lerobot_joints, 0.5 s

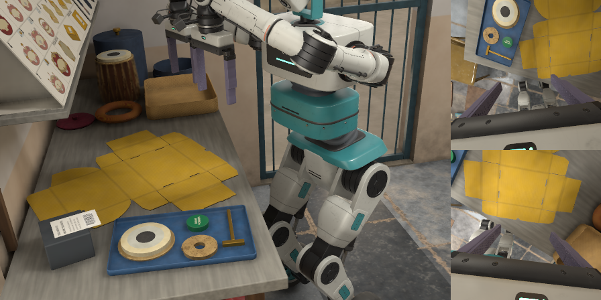R joints 106 60 -70 116 -66 115 -116, 350 -267 276, 0 0 -100, 0 -100 0, 128. L joints 112 15 -76 80 -71 113 -109, 438 49 323, 0 0 -100, 0 -100 0, 128. Torso joints 300. Base. Camera 1111 1120 803, -48 -75 -46, -82 57 -6
{"right_j1.pos": 105.9, "right_j2.pos": 59.7, "right_j3.pos": -70.3, "right_j4.pos": 116.4, "right_j5.pos": -66.1, "right_j6.pos": 115.2, "right_j7.pos": -116.4, "right_grip.pos": 100, "left_j1.pos": 111.6, "left_j2.pos": 15.0, "left_j3.pos": -75.6, "left_j4.pos": 79.8, "left_j5.pos": -71.5, "left_j6.pos": 112.6, "left_j7.pos": -108.8, "left_grip.pos": 100, "t1.pos": 300.4, "forward.pos": 0.0, "left.pos": 0.0, "turn_left.pos": 0.0}

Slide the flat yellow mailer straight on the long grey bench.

{"right_j1.pos": 106.0, "right_j2.pos": 59.4, "right_j3.pos": -70.4, "right_j4.pos": 116.3, "right_j5.pos": -66.1, "right_j6.pos": 115.3, "right_j7.pos": -116.2, "right_grip.pos": 100, "left_j1.pos": 111.6, "left_j2.pos": 15.2, "left_j3.pos": -75.5, "left_j4.pos": 80.0, "left_j5.pos": -71.5, "left_j6.pos": 112.4, "left_j7.pos": -108.8, "left_grip.pos": 100, "t1.pos": 300.4, "forward.pos": 0.7, "left.pos": -1.0, "turn_left.pos": -14.3}
